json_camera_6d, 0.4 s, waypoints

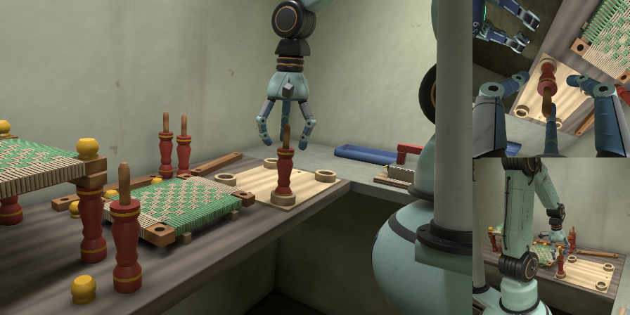R 107 -42 808, -5 96 27, -79 -21 58, 65, tips 0 -48 149, 31 18 147, -32 19 146. Base. Camera 322, 5 -97 -25
{"arm": {"position": [0.107, -0.042, 0.808], "rotation": [-0.617, 0.177, -0.767, -0.785, -0.206, 0.584], "gripper": 0.065, "thumb": [0.000, -0.048, 0.149], "index": [0.031, 0.018, 0.147], "middle": [-0.032, 0.019, 0.146]}, "base": [0.000, 0.000, 0.000]}

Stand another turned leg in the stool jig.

{"arm": {"position": [-0.017, -0.055, 0.714], "rotation": [-0.616, 0.177, -0.768, -0.786, -0.209, 0.582], "gripper": 0.057, "thumb": [0.000, -0.036, 0.146], "index": [0.031, 0.018, 0.147], "middle": [-0.032, 0.018, 0.146]}, "base": [0.000, 0.000, 0.000]}
